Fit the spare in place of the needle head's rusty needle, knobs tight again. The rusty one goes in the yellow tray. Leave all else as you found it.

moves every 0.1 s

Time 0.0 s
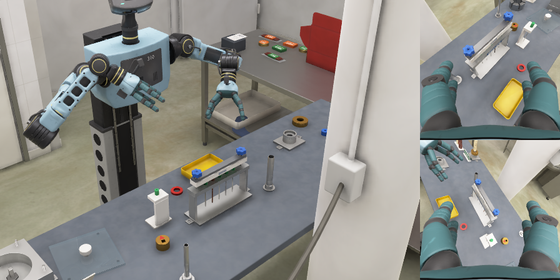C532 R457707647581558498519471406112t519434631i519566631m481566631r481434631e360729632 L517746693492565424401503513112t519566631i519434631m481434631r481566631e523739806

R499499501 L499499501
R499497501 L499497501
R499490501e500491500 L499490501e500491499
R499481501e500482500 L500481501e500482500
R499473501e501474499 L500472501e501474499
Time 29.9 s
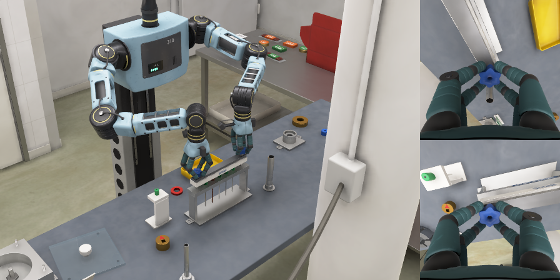C532 R491766626500600501585500553017t518483631i519516631m481513631r481486631e415720634 L531766663500600501469499595012t519514631i519486631m481485631r481515630e545706738

R500499501500456500500m500491496 L500499501500457500500
R500499501500440500500 L500499502500441500500
R499499501500430500500i500490496r500511496 L500499502500430500500
R499499501500426500500t500506498i500489496m500490496r500512496 L499499502500426499500t500493498i500510497m500511496r500491497e497510500
R499499501500425499500i500487495m500489496r500513495 L499499502500425499500t500492497i500511496m500512495r500490496
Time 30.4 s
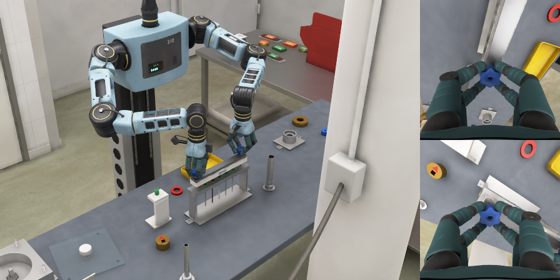C532 R491766626500600501518499598015t519485631i519516631m481513631r481487631e415717633 L531766663499600501409499542012t519514631i519486630m481486631r481515630e544708738

R499499501500425499500t500506498m500488495 L499499502500425499500m500513495r500489496
R499499501500425499500 L499499501500425500500i500512495
R499499501499425500500 L499499502500425500500
R499499500499425500500 L499499501500425500500
R499499500500425499500 L499499501500425499500
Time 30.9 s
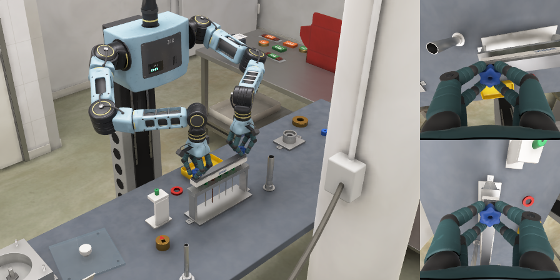C532 R491766627499600500420499560014t519485630i519516631m481513631r481487631e415714631 L531766663499600500422500437011t519514631i519486631m481486631r481514630e543711739

R499499500500425499500 L499499501500425499500
R499499500500424499500 L499499501500425499500
R500499500500424500500 L499499501500425500500
R500499499500424500500 L499499501500425500500
R500499500500425499500 L499499501500425500500
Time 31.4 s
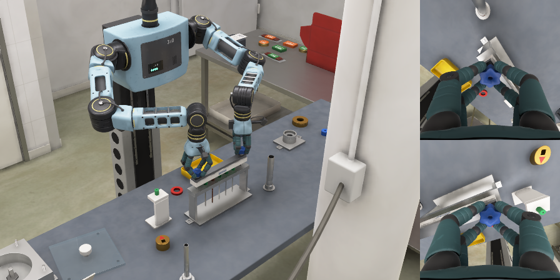C532 R491765627499600500411499454014t519485630i519515631m481512631r481487631e414711630 L531766663500600500521500402011t519514631i519486630m481486631r481514630e542714739

R500499500500425499500i500486494m500489495 L499499501500425500500e494511499
R501499500500425499500 L499499501500425500500
R501499500500424500500 L500499501500425500500
R501499500500424500500 L500499501500425500500
R501499501500425500500 L500499501500425500500
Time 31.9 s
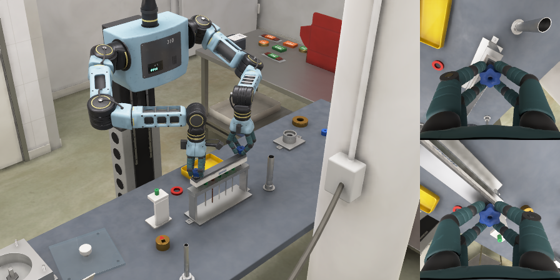C532 R490765626500600500501500400014t519485631i519515631m481512630r481487631e414708630 L531765663500600500597500475011t519514631i519487630m481486631r481515630e540718739

R501499501500425499500 L500499501500425500500
R501499501500427499500 L500499501500427500500
R501499501500438500500 L500500502500438500500
R500498502500452500500 L500499502500453500500
R500497502500471500500i501487495m501490496r501513494 L500498502500472500500
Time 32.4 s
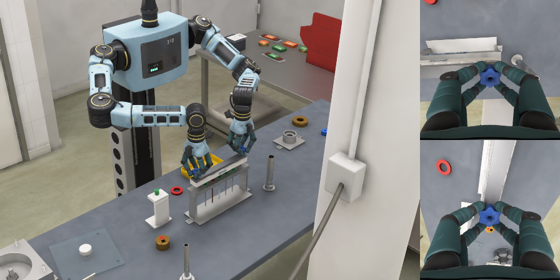C532 R491765626500600500584500445014t519485631i519515631m481512630r481487631e414706629 L531765663500600500574500567011t519514631i519487630m481486631r481515630e538722738

R500495502 L500496502
Lt499494498i501510496m501510496r501492497
Rt499504498i501491496m501494498r501509496 Lt499495499i501508497m501508497r501494498
Rm501494498r501509496 Li501508497m501508497r501493498
Ri501491496m501494498r501510496 Li501508497m501508497r501493497
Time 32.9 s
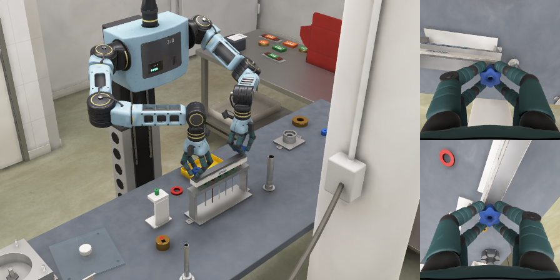C532 R491764626500600500590500456015t519484630i519515631m481512630r481487631e414706629 L531764663500600500566500575012t519514631i519486630m481486631r481515631e538722738

Ri501491497m501494498r501510497 Li501508497m501508497r501493497
hold
R499494502 L499495502
R498485503 L499487503e499499497
R489481510500501500500 L498483509500503500500
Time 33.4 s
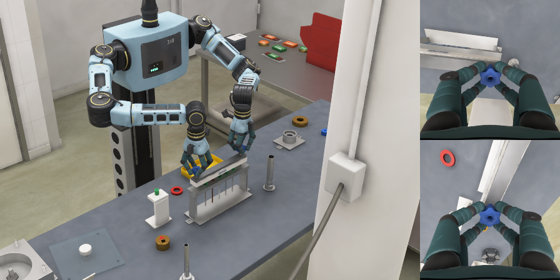C532 R491763626500600500590500456015t519484630i519515631m481513631r481487631e414705629 L531763663500600500566500575012t519514631i519486630m481486631r481515630e538722738

R475484521500503500500 L497484520500509500500
R458491533500505500500 L495489533500516500500e520496525
R445495542500507500500i501489496m501492497r501511495 L492495547500523500500t500493497i501508497m501508497r501492497e530489538
R438498548501508501500t500505498i501488495m501490496r501512494 L491506553500527500500i501510496m501510496r501491497e532485544
R435499551501509501500t500506499i501487495m501489496r501514494 L491520553501530500500t499492497i501511496m501511496r501489497e525493545
